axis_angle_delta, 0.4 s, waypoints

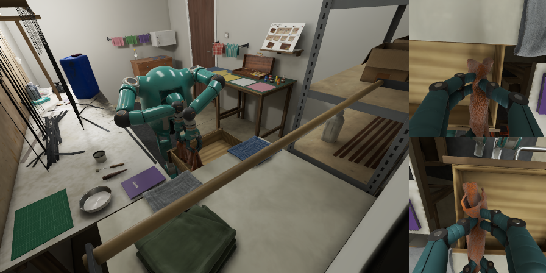R 369 -41 891, 9 1 -100, -25 97 -1, 2, tips 0 -9 143, 12 10 145, -12 11 146. L 492 -18 892, 9 2 -100, 14 -99 -1, 3, tips 0 10 143, 12 -9 144, -12 -10 145. Base. Camera 1307 -341 1554, -76 36 -54, 46 88 -5

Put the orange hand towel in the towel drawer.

right position: -0.1 -0.6 -2.2; rotation: -0.67 -0.05 0.74 0.8; gripper: 0.0; thumb: 0.0 1.8 -0.9; index: 0.0 -1.6 -0.7; middle: 0.0 -1.7 -0.8
left position: 0.0 -0.4 -2.2; rotation: -0.43 -0.90 0.01 0.4; gripper: 0.0; thumb: 0.0 -1.9 -1.0; index: 0.0 1.4 -0.6; middle: 0.0 1.4 -0.6
base: 0.0 0.0 0.0
